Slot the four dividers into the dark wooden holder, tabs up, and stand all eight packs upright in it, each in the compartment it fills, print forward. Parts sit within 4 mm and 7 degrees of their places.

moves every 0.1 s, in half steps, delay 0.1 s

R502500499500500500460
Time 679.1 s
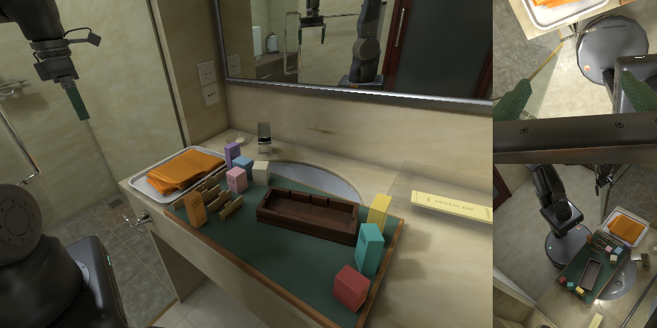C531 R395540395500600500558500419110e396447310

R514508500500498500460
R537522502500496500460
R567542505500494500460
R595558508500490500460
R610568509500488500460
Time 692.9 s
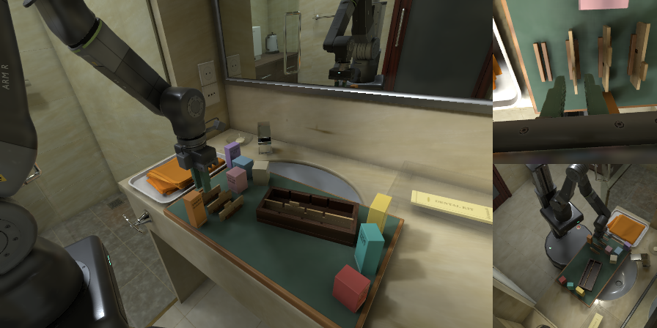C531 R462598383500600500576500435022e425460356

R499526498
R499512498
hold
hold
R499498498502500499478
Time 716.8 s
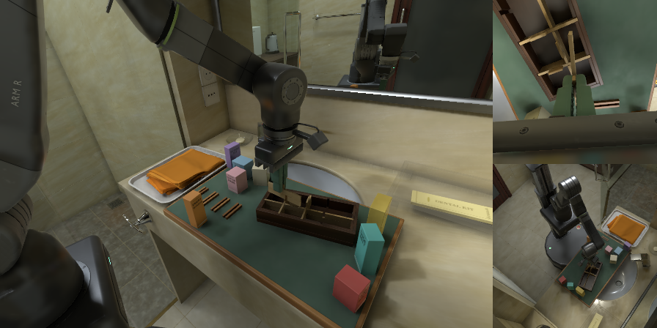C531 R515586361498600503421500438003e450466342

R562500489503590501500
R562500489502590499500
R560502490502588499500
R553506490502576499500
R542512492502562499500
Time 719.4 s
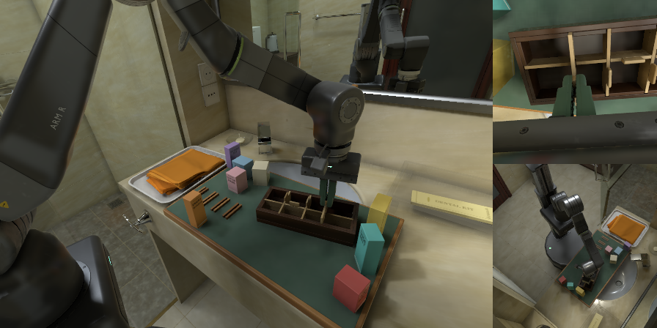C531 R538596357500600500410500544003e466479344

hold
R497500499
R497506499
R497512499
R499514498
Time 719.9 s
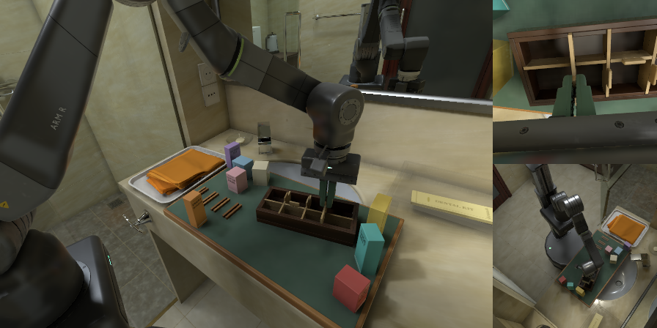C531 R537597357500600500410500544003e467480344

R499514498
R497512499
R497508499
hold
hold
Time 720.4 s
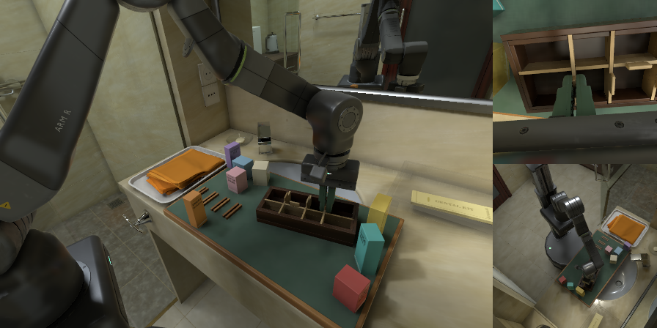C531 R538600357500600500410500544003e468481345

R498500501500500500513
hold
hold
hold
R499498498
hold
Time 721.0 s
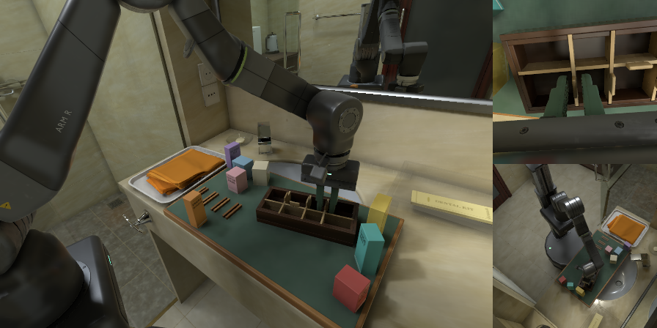C531 R538600357500600500410500544016e468481345

hold
hold
R498472501
R497448502
R493440504500494500500
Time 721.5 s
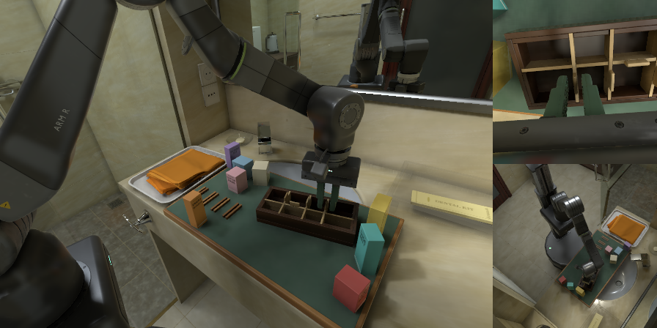C531 R538595357500600500410500544016e466479344

R487448513500484500540
R470464535500460500540
R453478556500436500540
R442488570500420500540
R438490575500414500540
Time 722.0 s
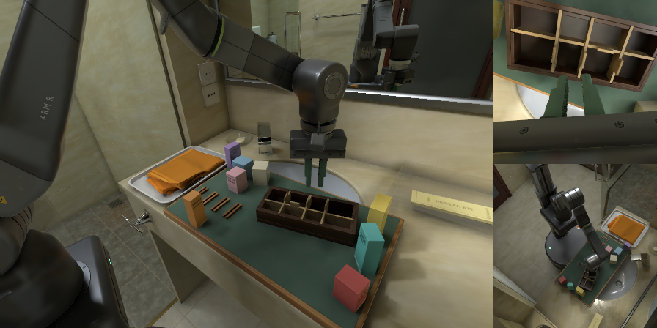C531 R529586369500600500400500501037e457473347

R435492577500412500526
R435492577500412500500
R437492576500412500500
R438494575500414500500
R439492572500416500500
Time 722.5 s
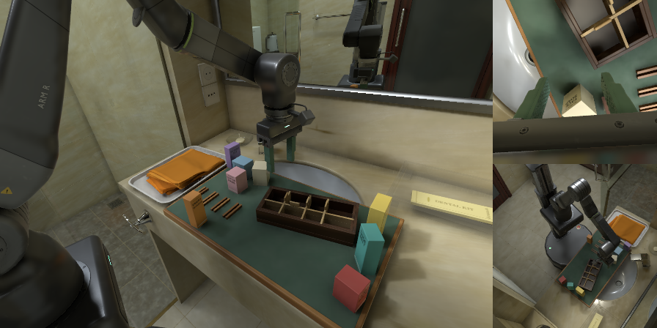C531 R512584390500600500432500426063e446470356

R445494566501422502500
R457498551501440502500
R469504534500458500500
R484512515500478500500
R495518503
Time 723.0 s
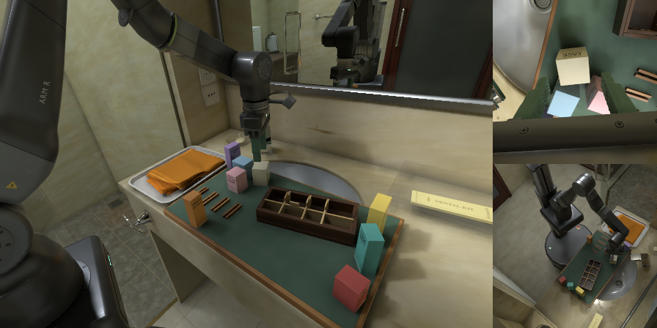C531 R502585402500600500476500403063e441470362

R499514498
R499504498
hold
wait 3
R501500497
hold
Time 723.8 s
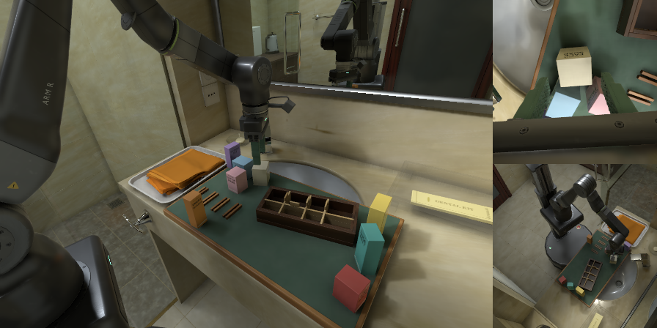C531 R502587402500600500476500403063e442471362

hold
R499498498
hold
R499502498
R499520498
R498540497502500499497
R499546498
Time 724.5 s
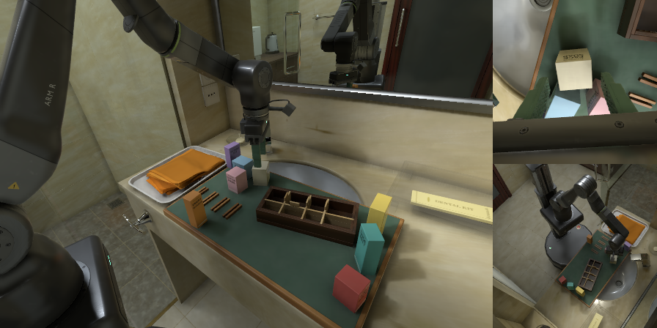C531 R502592402500600500476500403063e443472364

R499538498
R499522498
hold
R499498498500498500497
hold
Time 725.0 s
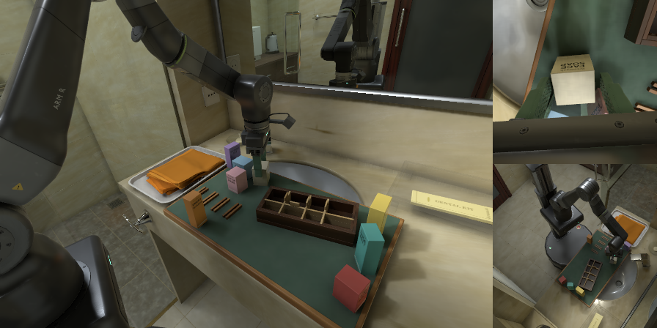C531 R502597402500600500476500403057e445475366

R497498499500500500497
hold
R499498498500500500497
hold
R499498498500500500497
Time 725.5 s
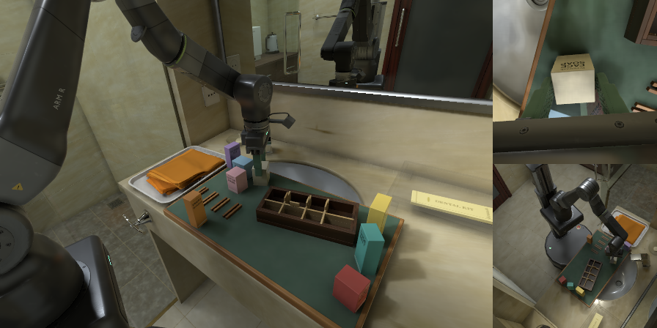C531 R502597402500600500476500403051e445475366

hold
R499500498500500500497
hold
hold
hold
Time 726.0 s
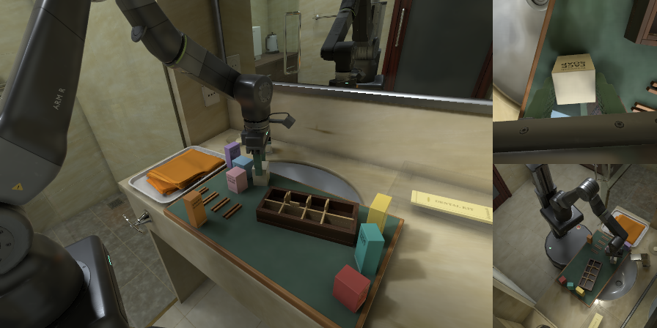C531 R502597402500600500476500403047e445475366

hold
hold
hold
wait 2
R500472496500498500500
R504444488500490500500
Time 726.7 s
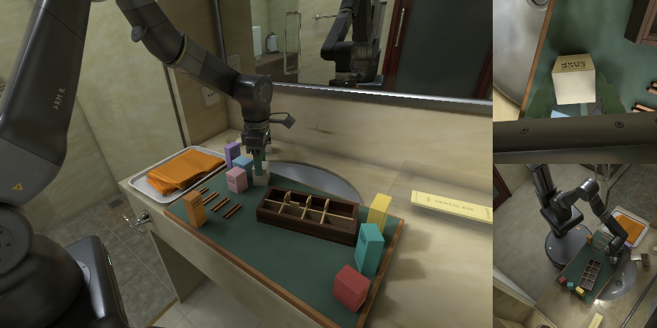C531 R502595402500600500477500403047e445474365

R517430468500466500500
R531434445500440500500
R543454425500422500500
R546474416500412500500
R548486415500408500500
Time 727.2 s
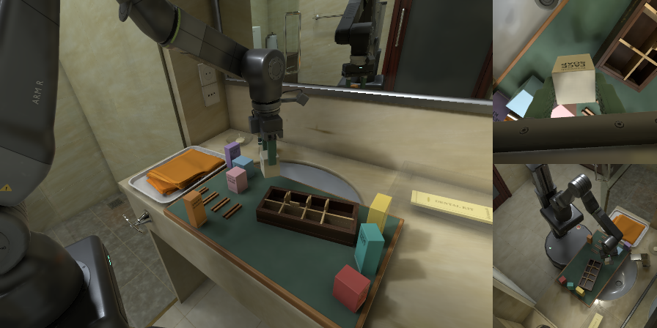C531 R511582386500600500533500406047e444467353

R548490415500410500500
R542494421500418500500
R535496433499428498500
R525502453499446498500
R515508471500466500500
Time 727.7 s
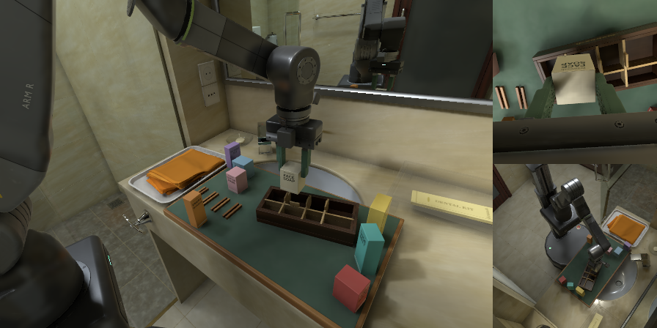C531 R522581367500600501586501450047e450467345

R506508487500484500500
hold
hold
hold
R499498498
R499500498
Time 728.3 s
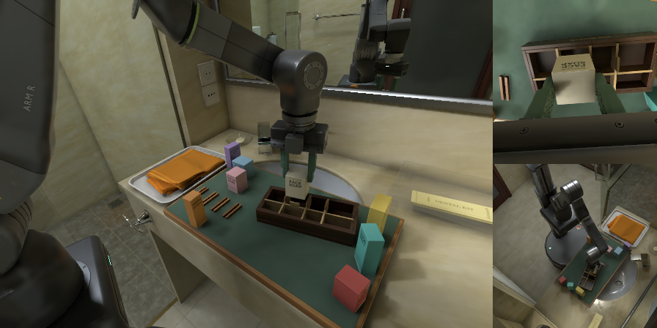C531 R523582366500600501590501456047e451468344

R497514499
R497530499497500499500
R498540501
R498540501
R499536498
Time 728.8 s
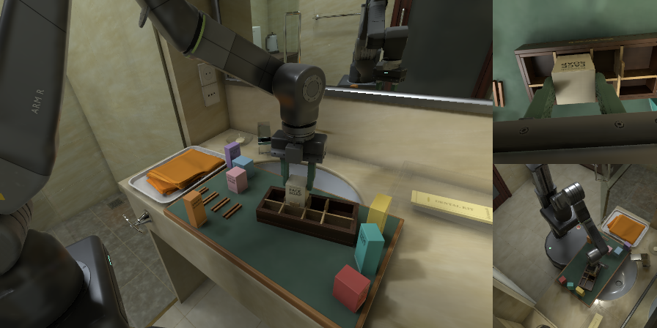C531 R523590366500600499590500456047e455471347

R497530499
R497518499
hold
hold
hold
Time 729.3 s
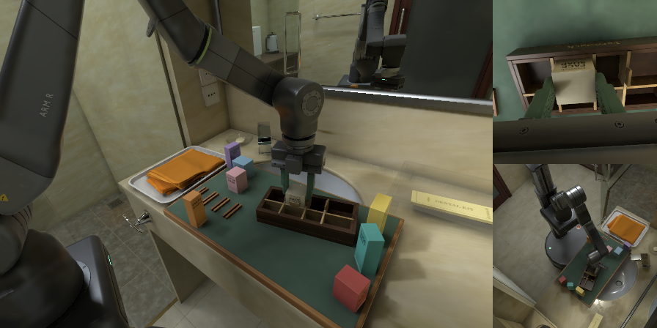C531 R522594366500600499590500456047e457473348

hold
hold
hold
R500498500500500500509
hold
R497500499
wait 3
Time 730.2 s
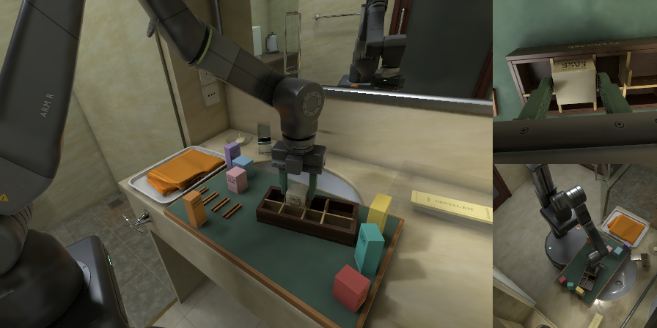C531 R522594366500600499590500456056e457473348

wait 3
R497498499
hold
hold
R498474501
R495450503500502500513
R483442518502504499500
R468450539500508500500
R447468569500512500500
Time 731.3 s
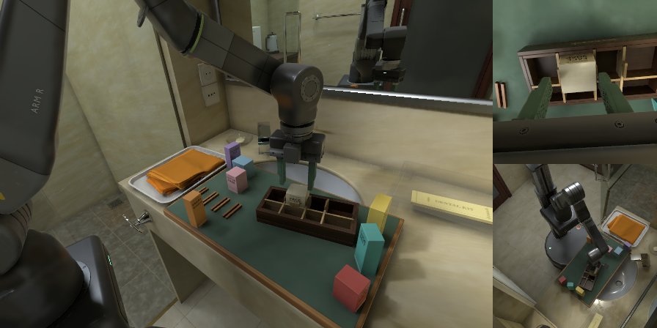C531 R520585369500600500589500454069e450468347

R429488593500516500500
R421500603500518500500
R422504604500520500500
R421504603501520502500
R425506598501518502500
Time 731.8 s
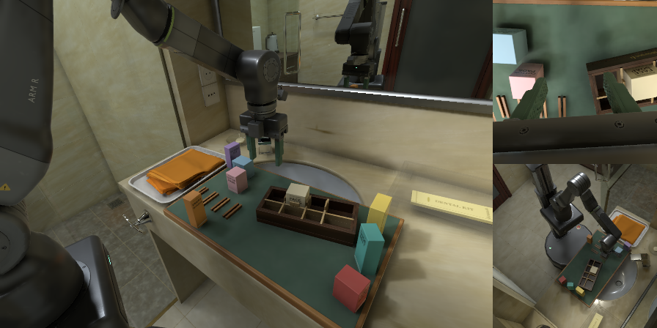C531 R501583395500600499580499440069e438467358

R437508583502514499500
R450512563502512499500
R470516535
R490518514501502502500
R498512501
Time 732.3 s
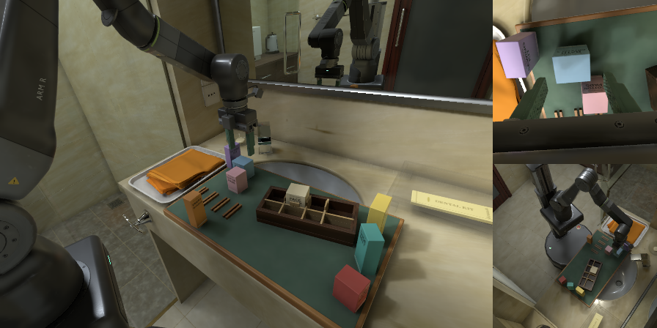C531 R488587412500600499573499432069e434469366

hold
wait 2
R499498498
hold
R499508498
R500528500500502500500
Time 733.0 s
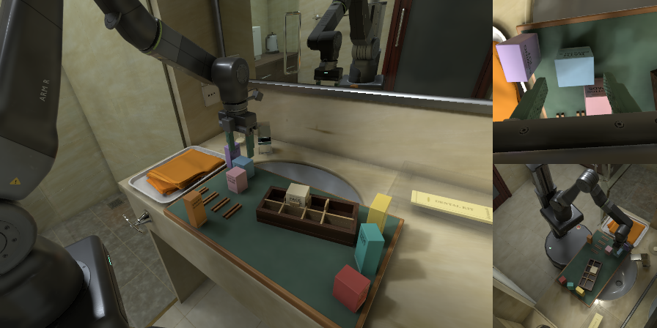C531 R488588412500600500573500432069e435470367

R500540500500502500497
R499540498
R498528497
R501512497
R501502497502500499497
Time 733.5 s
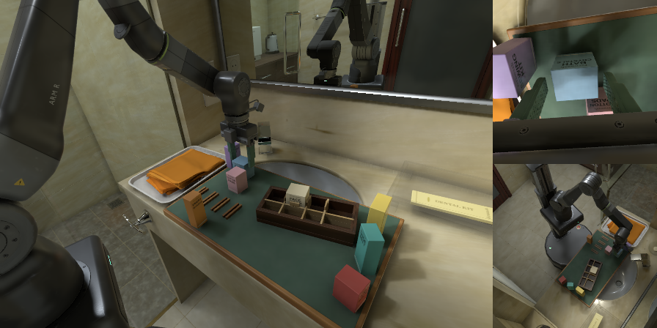C531 R488597413500600500573500431066e437473370

R499498498
R499498498500500500497
R499498498
R499498498500500500497
hold
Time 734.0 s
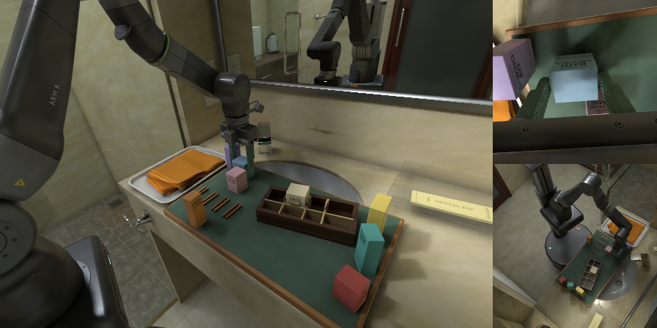C531 R488597413500600500573500431057e437473370

R499498498500500500497
hold
R499500498500500500497
hold
R499500498500500500497
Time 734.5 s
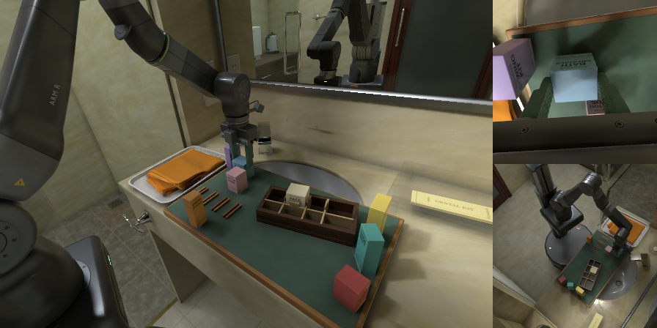C531 R488597413500600500573500431052e437473370

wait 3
R501474497
R503448493
R518420479500496500500
R536408460500494500500
R560422438500492500500
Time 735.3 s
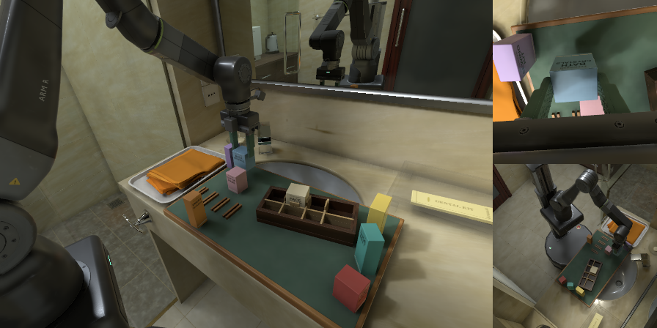C531 R493582408500600500574500433052e435467362

R576448421500488500500
R586472415500486500500
R588486411500486500500
R587494409500488500500
R585494410499488498500
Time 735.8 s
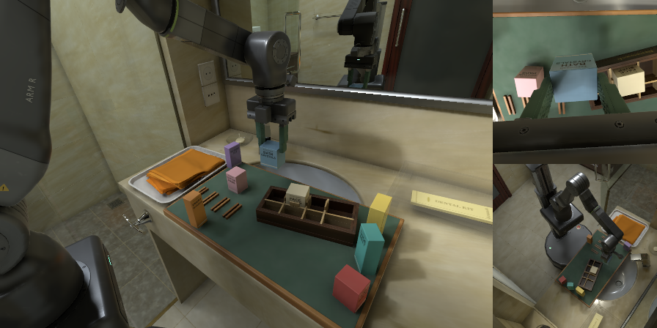C531 R515574385499600500582501442052e445466351

R585492410499486498500
R586494412499486498500
R584500416500488500500
R574506422500490500500
R559514436499490498500
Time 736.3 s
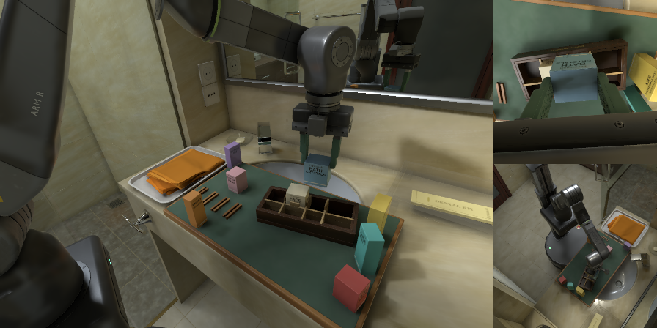C531 R538574362499600500588501452052e458472342

R544522453499492498500
R526530474
R510532489
R501518497
R499504498
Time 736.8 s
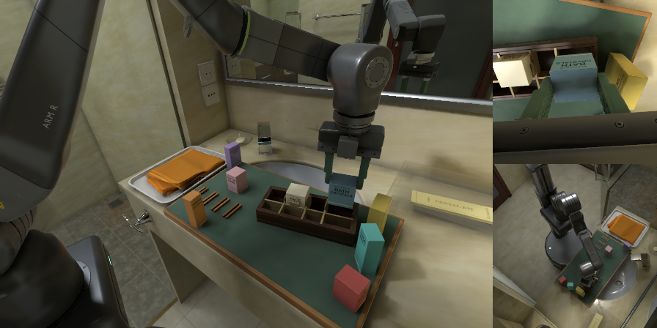C531 R545581355499600500590500456052e465477341

hold
hold
R497514502
R497530502
R496540500
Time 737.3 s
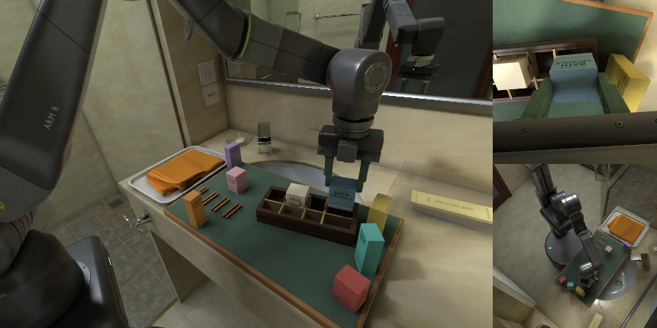C531 R545585355500600500590500455052e466479341

R497540499
R497536499
R498530501
R498516501
R497504499
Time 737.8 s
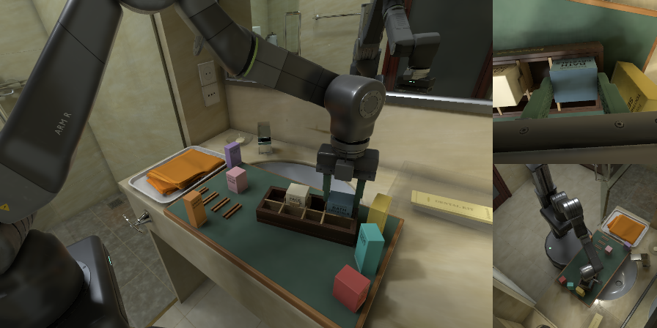C531 R545594355500600500590500455052e470482343

hold
hold
R497500499500500500510
hold
hold
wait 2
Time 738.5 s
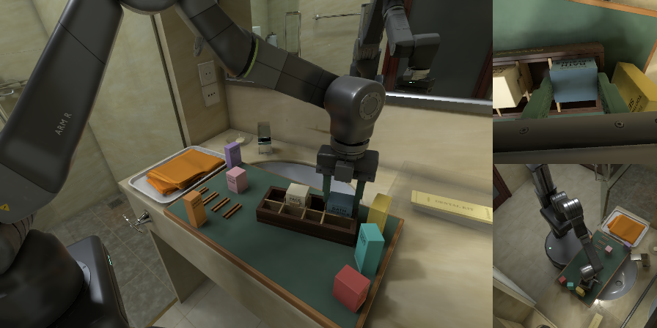C531 R545594355500600500590500455062e470482343

hold
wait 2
R499476498
R498450497
R495422489500502500500
R493410474500508500497
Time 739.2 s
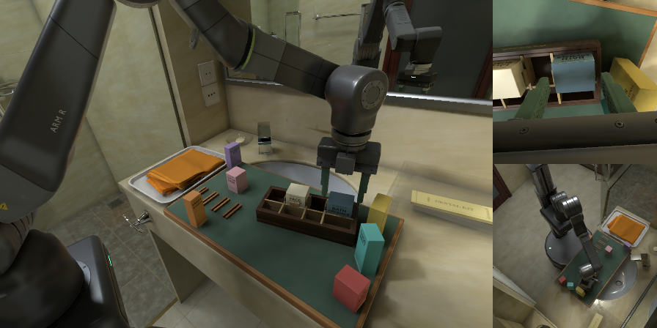C531 R544585354500600500589500455062e466478341

R488422451500514500500
R483452428500520500500
R479488407500526500500
R476518395500528500500
R475534393500528500500
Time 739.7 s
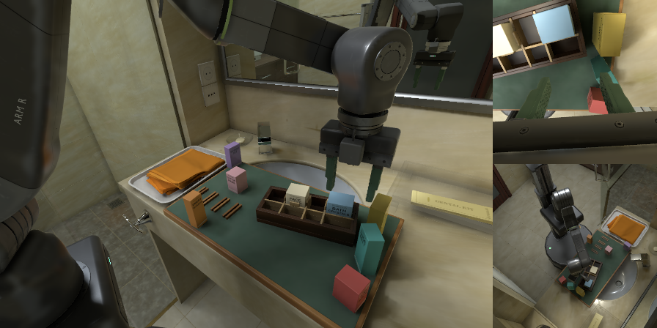C531 R540576333500600500578500438059e460470329

R475538397500528500500
R478540410499526498500
R482538424497522499500
R487532449498514501500
R492526472500508500500
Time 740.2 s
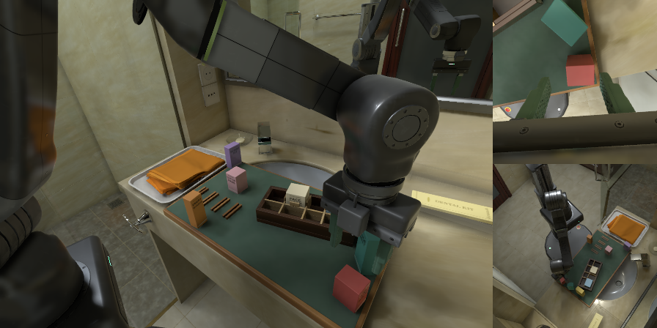C531 R535586311500600500563500423059e462470320

R494514490
hold
hold
hold
hold
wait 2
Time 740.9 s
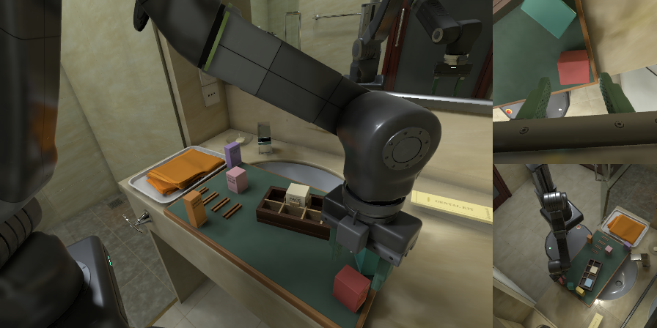C531 R535588309500600500562500422059e463471319

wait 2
R497512502
R497528502500500500497
R497538502
R498538501
R497532499
R497524499499500498497
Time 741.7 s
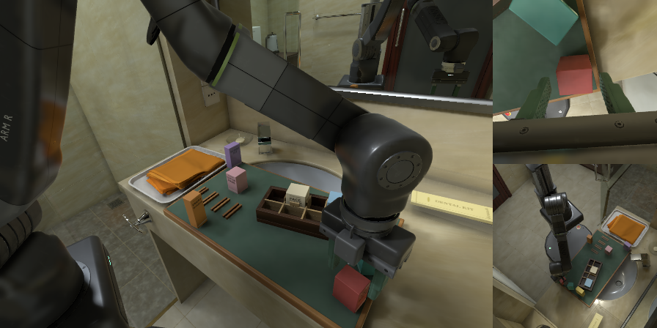C531 R534597310500600500562500422056e468475320

R496512500
R497504502500500500497
hold
R497498499500500500497
hold
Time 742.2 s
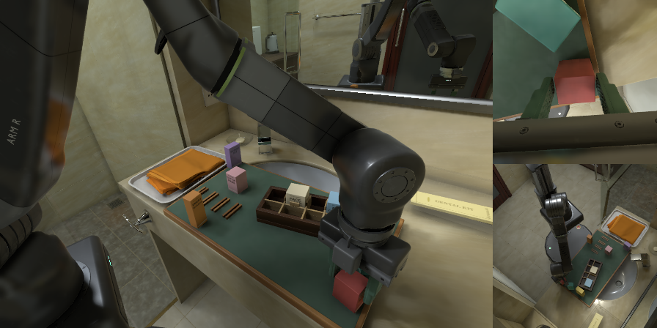C531 R534600310500600500562500422048e469476320

R498498501500500500497
R498498501
R498498501500500500497
hold
R497498499499500498497
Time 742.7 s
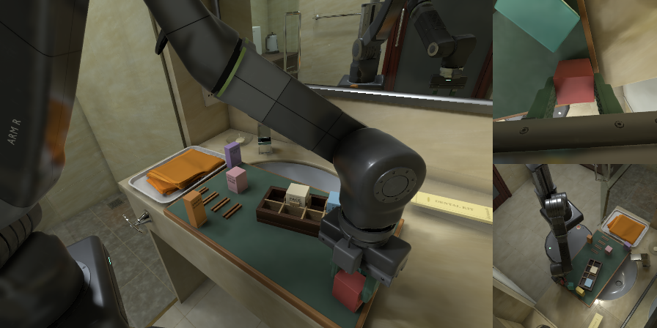C531 R534599310500600500562500422043e469476320

hold
hold
hold
R497474507500504500500
R497448518500512500500
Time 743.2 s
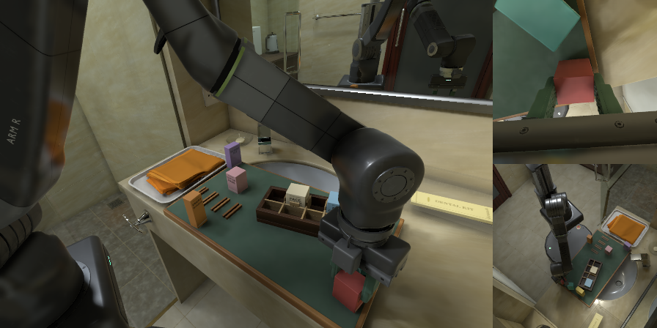C531 R534598310500600500561500421042e468475320

R497432552502532499500
R495432586502552499500
R494440610500568500500
R493454620500576500500
R494460622501578502500
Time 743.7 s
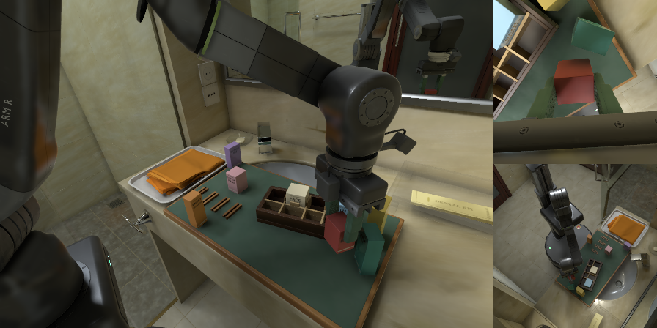C531 R534582333501600500515499401042e458469330

R492464619501576502500
R494474606500568500500
R495488589502558499500
R496504557502540499500
R498516530502520499500
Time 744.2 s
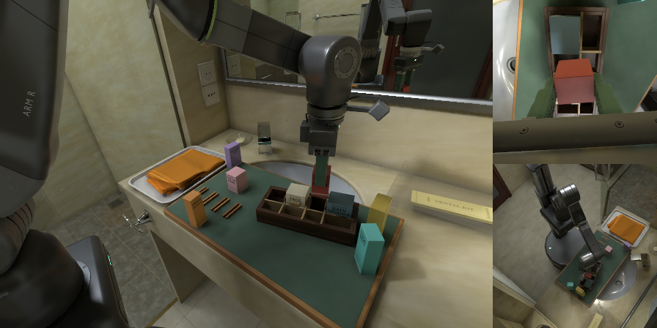C531 R533577359500600499459500409042e456470341

R498512511502508499500
hold
hold
hold
hold
hold
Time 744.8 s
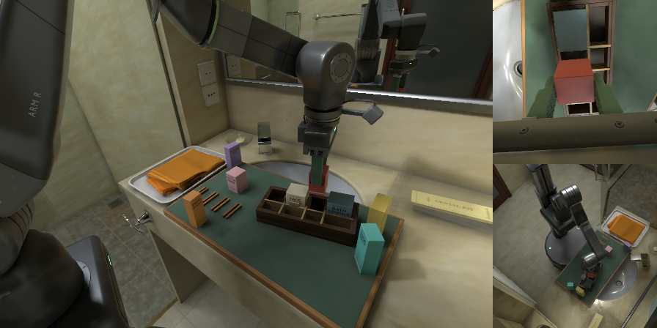C531 R533579361500600500456500410042e456471342

R499500498
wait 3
R500518500
R500538500
R497546499499500503500
R497540499
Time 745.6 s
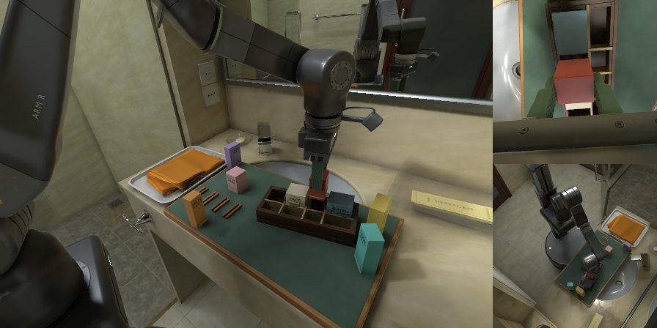C531 R534585361500600500456500410042e460474344

R497538499
R497538499
R497536499
R499530498
R499514498
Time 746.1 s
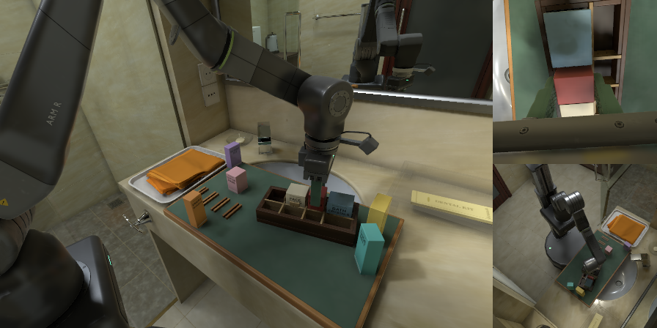C531 R533595361499600500456499410042e464478345

hold
R498498501
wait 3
R497498499500500500510
hold
hold
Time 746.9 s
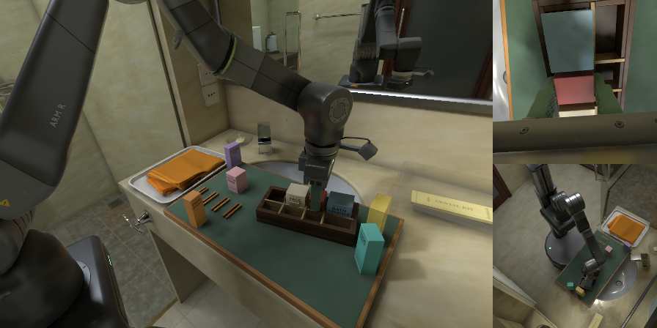C531 R533597361499600500456500410045e464478346

hold
hold
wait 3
R499472498
R497446499
R496432500
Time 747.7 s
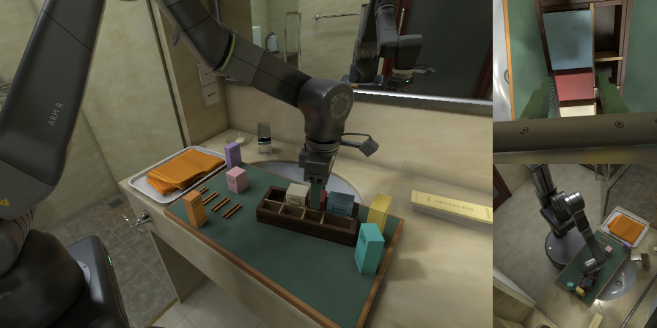C531 R533591360499600500456500410052e462476344

R488436508499502498507
R459454528500508500500
R427474549500512500500
R404490566500516500500
R392500573500520500500
